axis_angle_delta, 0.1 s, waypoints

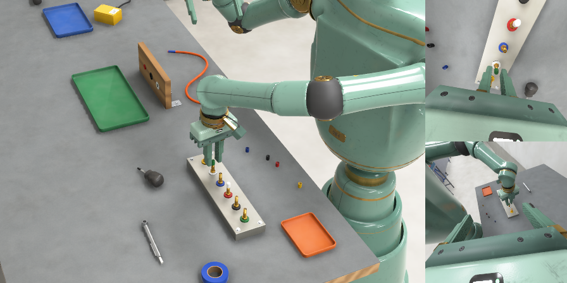R 303 -329 343, 32 82 -48, 94 -35 2, 110. L 452 -130 73, 0 0 -100, 100 -7 0, 19. Camera 1263 975 1238, -46 -63 -63, -81 58 1

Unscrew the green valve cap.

right position: 0.0 0.0 0.0
left position: 0.0 0.0 0.0; rotation: 0.00 0.00 -1.00 39.1
